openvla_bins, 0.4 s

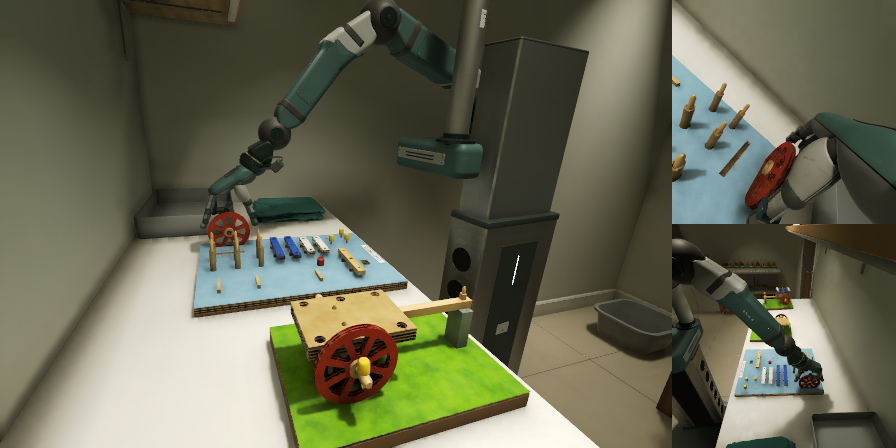R -254 -3 796, -4 95 31, -95 6 -32, 71, tips 15 -12 123, 15 104 124, 6 44 75. Base. Camera 326, 5 -95 -30

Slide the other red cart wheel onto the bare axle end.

128 131 129 128 128 128 189 128 128 128 128 128 128 128 128 128 128 128 128
